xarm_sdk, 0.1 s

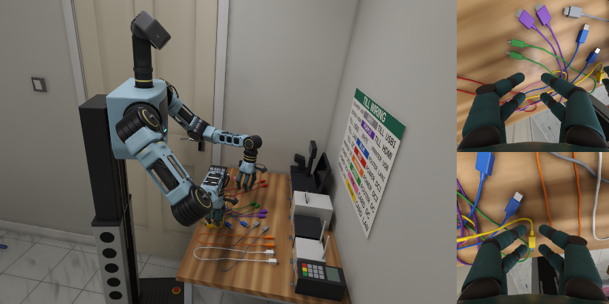R 326 -71 46, 0 0 -100, -39 -92 0, 18, tips 19 -17 132, 19 17 131, -19 17 131, -19 -17 131. L 472 103 100, -9 -11 -99, -61 -78 14, 24, tips 18 20 131, 19 -20 131, -19 -20 131, -19 20 131. Base. Camera 254 -1029 798, 10 91 -41, 99 -8 6
right.set_servo_cartesian([326.0, -71.0, 46.4, 179.9, 0.2, -22.9])
right.set_gripper_position(135)
right.move_thumb(18.6, -17.0, 131.5)
right.move_index(18.6, 16.9, 131.0)
right.move_middle(-18.6, 17.1, 131.4)
right.move_ring(-18.6, -17.0, 130.8)
left.set_servo_cartesian([472.0, 103.5, 100.3, 171.9, 0.1, -38.0])
left.set_gripper_position(182)
left.move_thumb(18.5, 19.9, 131.0)
left.move_index(18.6, -20.2, 130.9)
left.move_middle(-18.6, -20.1, 130.9)
left.move_ring(-18.6, 20.3, 130.7)
base.move(0.0, 0.0, 0.0)

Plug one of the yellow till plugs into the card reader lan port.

right.set_servo_cartesian([326.1, -70.3, 18.3, 180.0, 0.0, -23.1])
right.set_gripper_position(132)
right.move_thumb(18.6, -17.5, 131.4)
right.move_index(18.6, 16.7, 131.2)
right.move_middle(-18.6, 17.6, 131.3)
right.move_ring(-18.6, -17.7, 131.1)
left.set_servo_cartesian([477.4, 87.3, 96.1, 169.7, -0.1, -13.5])
left.set_gripper_position(184)
left.move_index(18.6, -20.1, 130.9)
left.move_middle(-18.6, -20.6, 131.0)
left.move_ring(-18.6, 20.9, 130.8)
